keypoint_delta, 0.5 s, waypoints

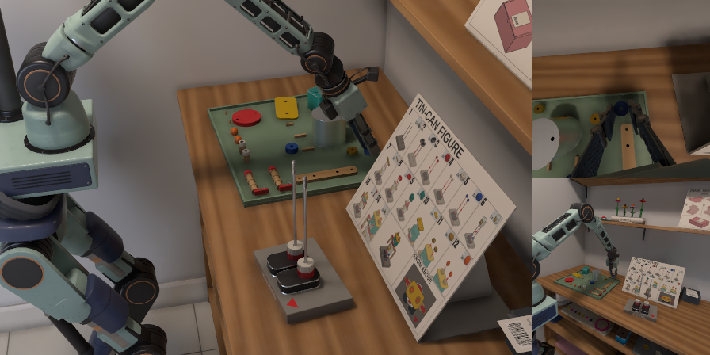R 199 934 1582, 42 89 18, 41 -1 -91, 28. Base. Camera 1012, -2 54 84, 100 4 0

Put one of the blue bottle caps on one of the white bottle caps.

R444354390513499472489500523 B500500500
